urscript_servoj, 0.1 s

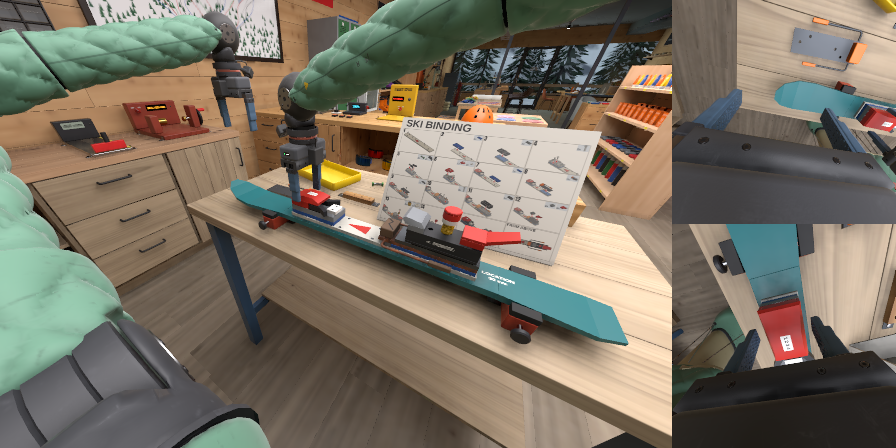R joints 133 -14 -108 87 -44 70 -5, 537 402 978, 0 0 -100, 100 0 0, 72. L joints 1 111 14 96 113 -102 11, 593 696 1099, 0 0 -100, 0 -100 0, 110. Torso joints 443. Base. Camera 133 57 1222, 70 45 -55, 54 -84 0
servoj([2.3223, -0.2392, -1.8899, 1.5100, -0.7637, 1.2132, -0.0937]) # right
rq_move(88) # right
servoj([0.0214, 1.9399, 0.2460, 1.6719, 1.9674, -1.7784, 0.1854]) # left
rq_move(0) # left
set_torso([0.443])
set_base([0.000, 0.000, 0.0000])

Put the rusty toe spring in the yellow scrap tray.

servoj([2.3075, -0.2438, -1.9031, 1.5272, -0.7795, 1.1862, -0.0816]) # right
servoj([0.0226, 1.9398, 0.2458, 1.6730, 1.9673, -1.7789, 0.1863]) # left
set_base([0.000, 0.000, -0.0002])
